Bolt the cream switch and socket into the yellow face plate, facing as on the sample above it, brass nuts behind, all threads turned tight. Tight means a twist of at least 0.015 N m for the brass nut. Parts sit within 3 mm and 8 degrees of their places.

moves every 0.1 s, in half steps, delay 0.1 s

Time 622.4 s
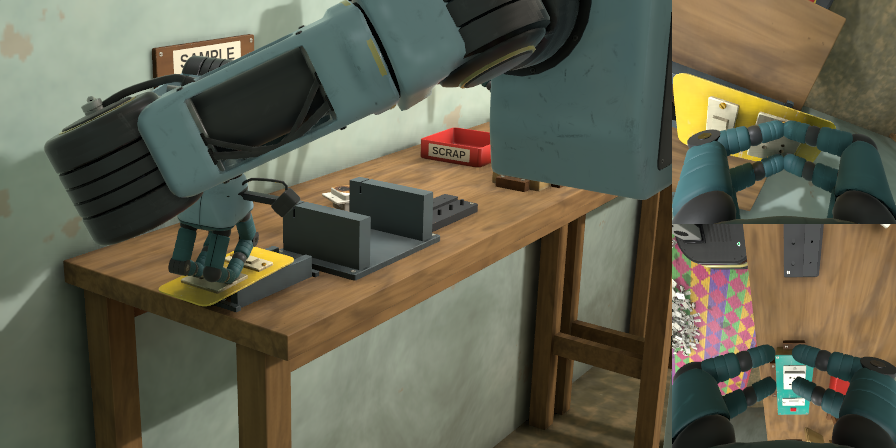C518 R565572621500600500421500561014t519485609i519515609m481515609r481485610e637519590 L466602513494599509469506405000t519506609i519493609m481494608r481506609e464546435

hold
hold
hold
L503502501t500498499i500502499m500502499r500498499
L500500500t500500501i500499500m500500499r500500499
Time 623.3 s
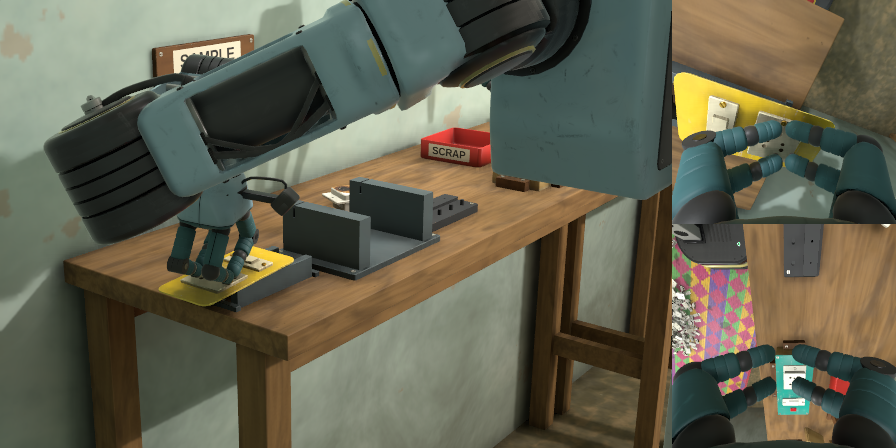C518 R565572621500600500421500561014t519485609i519515609m481515609r481485610e637519590 L466601513494599509469506405009t519512609i519488609m481488609r481512609e464546435

Lt500501500
L503500501
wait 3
L503506501
L503512503
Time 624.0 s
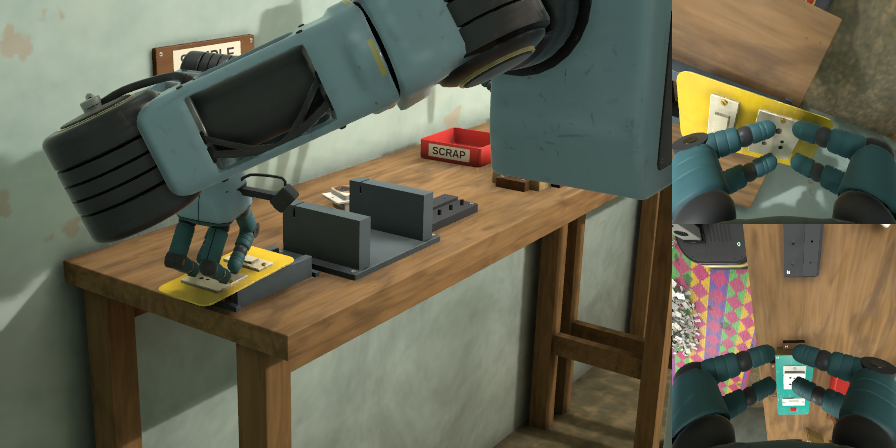C518 R565572621500600500421500561014t519485609i519515609m481515609r481485610e637519590 L466601513494599509469506405013t519515609i519485609m481486609r481514609e464546435

hold
hold
hold
hold
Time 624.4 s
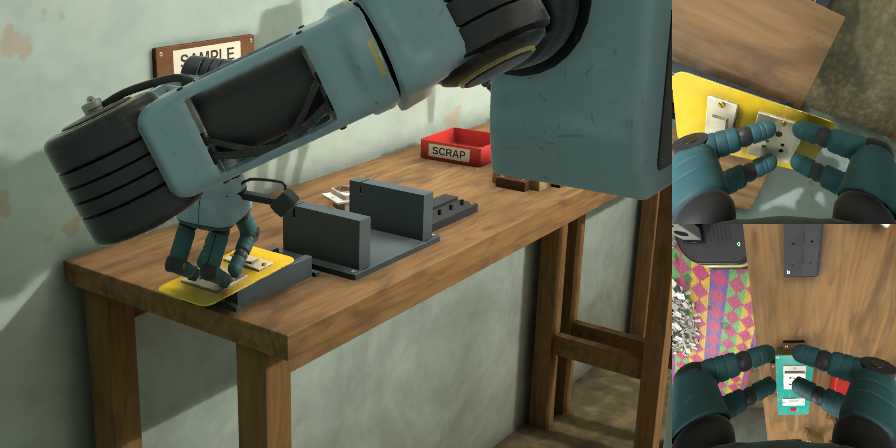C518 R565572621500600500421500561014t519485609i519515609m481515609r481485610e637519590 L466602513494599509469506405013t519515609i519485609m481486609r481514609e464546435

hold
hold
Lt500495500i500505500m500505500r500495500
hold
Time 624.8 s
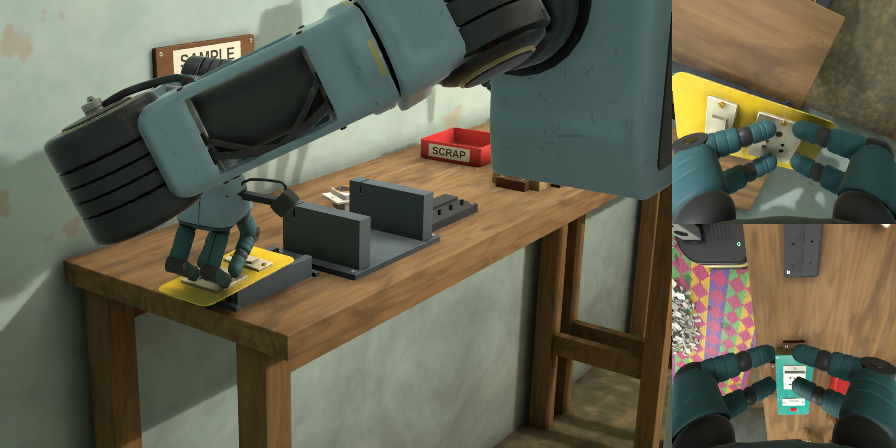C518 R565572621500600500421500561014t519485609i519515609m481515609r481485610e637519590 L466602513494599509469506405009t519513609i519487609m481487609r481513609e464546435

Lt500495500i500505500r500495500
Lt500495500i500505500m500505500r500495500
Lt500495500i500505500m500505500r500495500
Lt500495500i500505500r500495500
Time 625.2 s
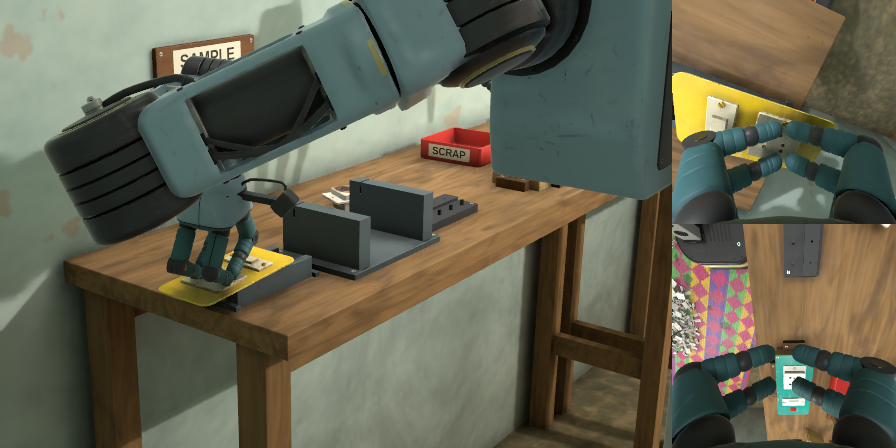C518 R565572621500600500421500561014t519485609i519515609m481515609r481485610e637519590 L466602513494599509469506405000t519507609i519493609m481493609r481507609e464546435

Lt500498498i500503498m500503498r500497498
Lt500493494i500510492m500510492r500490492
Lt500489491i500516486m500516486r500484486
Lt500488490i500517484m500517485r500483485
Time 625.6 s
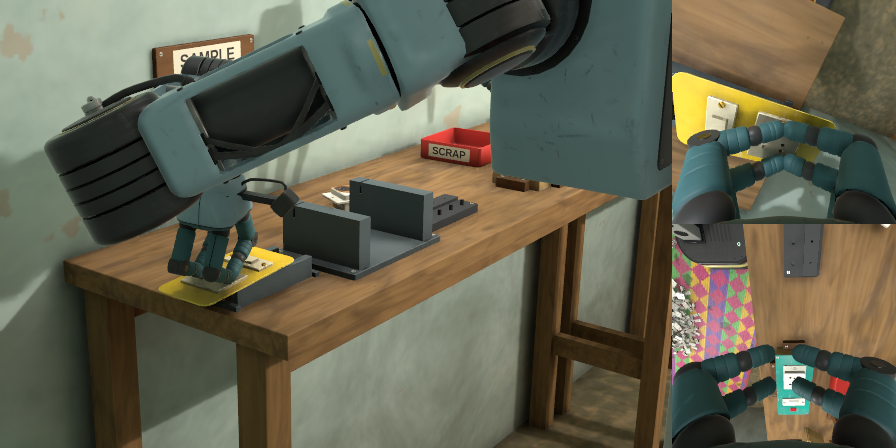C518 R565572621500600500421500561014t519485609i519515609m481515609r481485610e637519590 L466602513494599509469506405000t519506608i519494609m481495608r481505608e464546435

hold
Lm500515486
Lr500485486
hold
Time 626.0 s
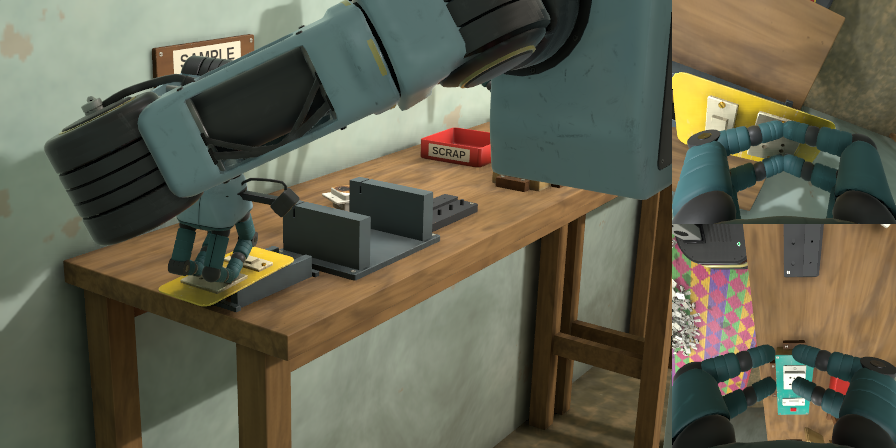C518 R565572621500600500421500561014t519485609i519515609m481515609r481485610e637519590 L466602513494599509469506405000t519505608i519493609m481495608r481505608e464546435

hold
hold
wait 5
L503502503
hold
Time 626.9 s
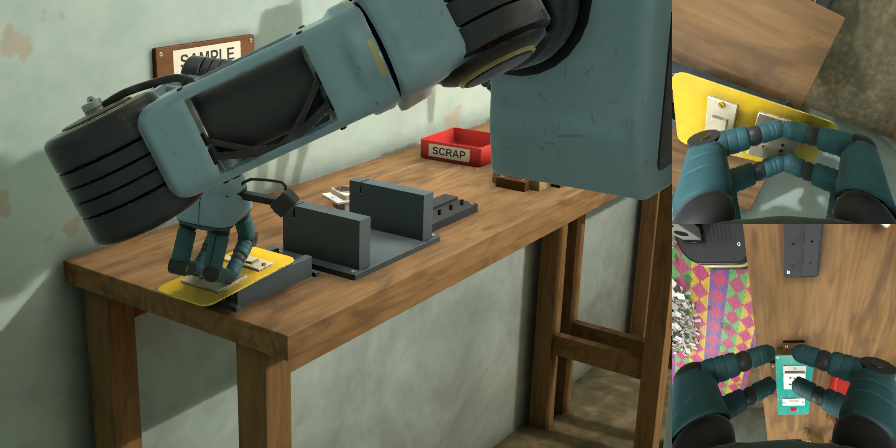C518 R565572621500600500421500561014t519485609i519515609m481515609r481485610e637519590 L466602513494599509469506405000t519505608i519493609m481495608r481505608e464546435

L504502505
hold
L506504504
hold
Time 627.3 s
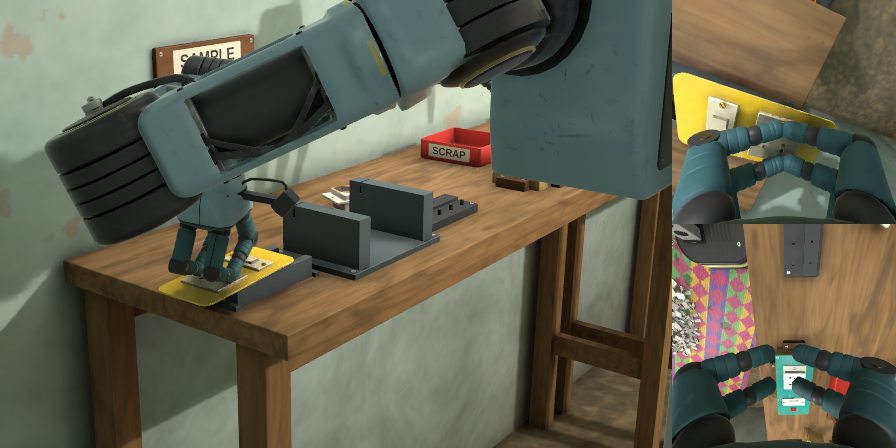C518 R565572621500600500421500561014t519485609i519515609m481515609r481485610e637519590 L466602513494599509469506405000t519505608i519493609m481495608r481505608e464546436

hold
hold
L509502511503548503500
L514502518505596507500
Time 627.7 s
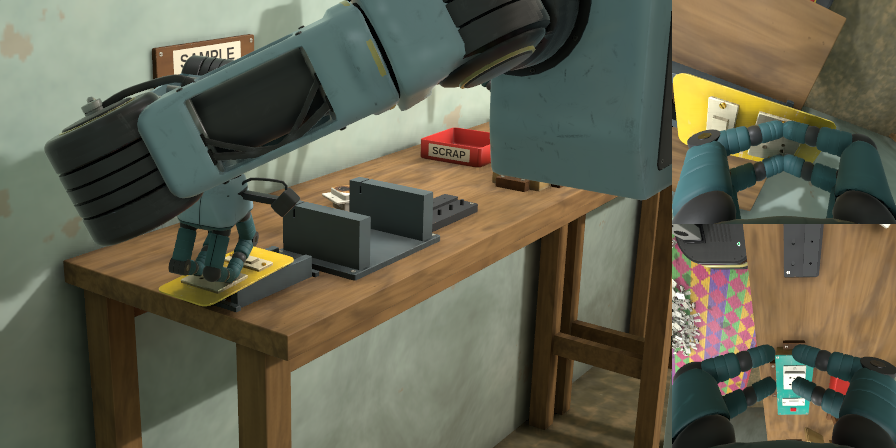C518 R565572621500600500421500561014t519485609i519515609m481515609r481485610e637519590 L466602513494599510464507407000t519505608i519493609m481495608r481505608e464546435

L520502520506634508500
L523502518506650508500
L528502514508656508500
L528502510508656509500e492474473
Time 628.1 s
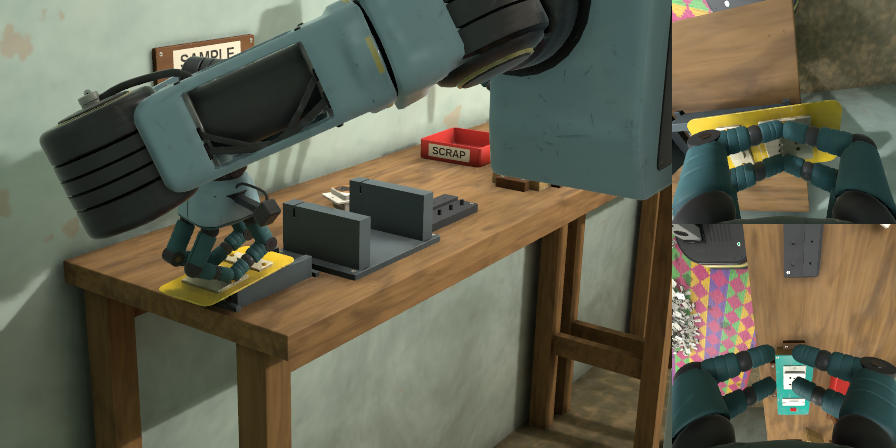C518 R565572621500600500421500561014t519485609i519515609m481515609r481485610e637519590 L469601516500599515409506458000t519505608i519493609m481495608r481505608e463544435

L530502504508658509500
L530502500508658509500
L528502494508658509500t500489492i500518483
L526502489508658509500
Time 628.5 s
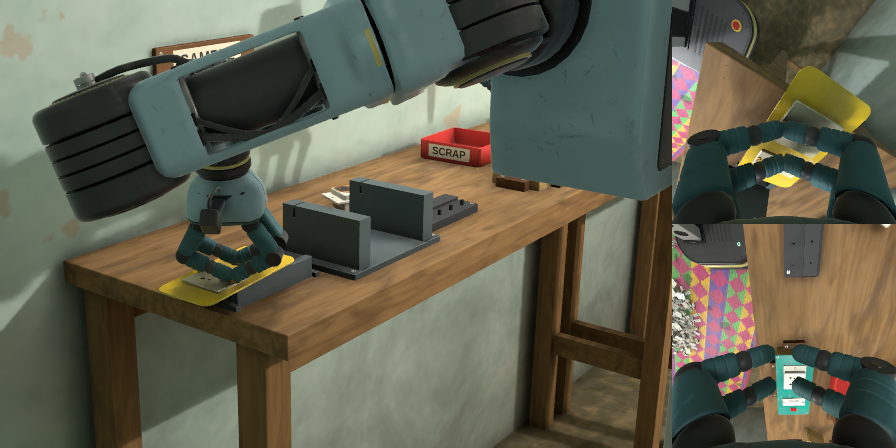C518 R565572621500600500421500561014t519485609i519515609m481515609r481485610e637519590 L473601516508598516406502533000t519505608i519493609m481495608r481505608e462541435

L521504484508656508500
L518504481506656508500
L513504479506656508500
L508504479506658508500
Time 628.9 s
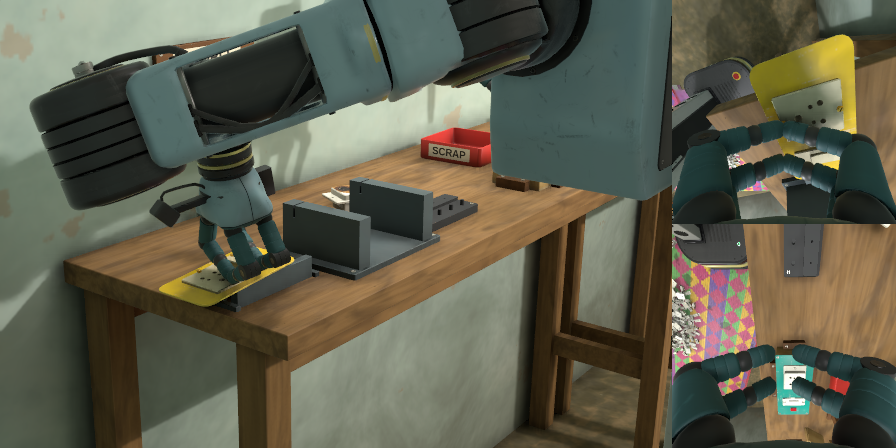C518 R565572621500600500421500561014t519485609i519515609m481515609r481485610e637519590 L476601513514598510464496593000t519505609i519493609m481495608r481505608e461539436

L501504478508658508500
L497504479508658508500e496480486
L492504482506658508500e495480485
L489506485506650508500e495480485
